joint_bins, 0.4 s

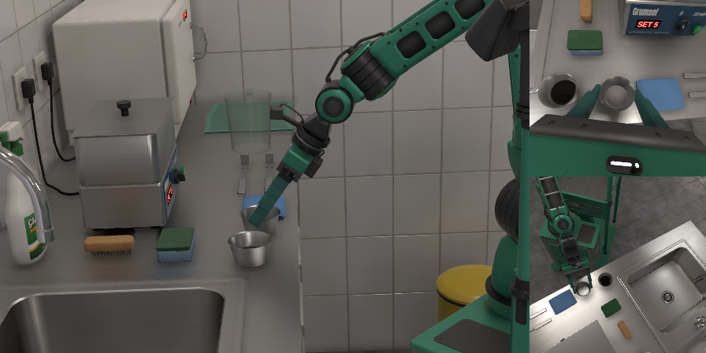R joints -56 -1 -20 132 1 13 1, 690 239 48, 47 32 -82, 56 -83 0, 79. Camera -514 1330 711, 69 -64 -34, -69 -72 -5

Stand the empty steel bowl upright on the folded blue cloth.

129 119 130 119 135 145 125 139
